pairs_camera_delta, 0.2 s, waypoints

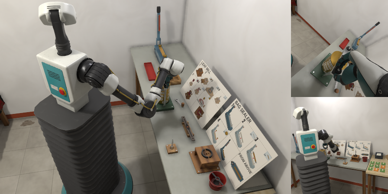R 136 -83 1640, 1 77 64, -34 -60 72, 24, tips 16 26 125, 24 65 126, 6 65 126, -10 40 66, -22 39 60. Base. Camera 1215, 0 -76 -65

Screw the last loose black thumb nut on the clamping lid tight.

position x=+0 y=+0 z=+0 rotation rx=+0.2 ry=+19.0 rz=+16.0 grip=-15 thumb thumb_x=+0 thumb_y=+6 thumb_z=-2 index index_x=+0 index_y=-2 index_z=-1 middle middle_x=+0 middle_y=-1 middle_z=-1 ring ring_x=+0 ring_y=+0 ring_z=-1 little little_x=+1 little_y=+0 little_z=-1 | base forward=+0 left=+0 turn_left=+0.0
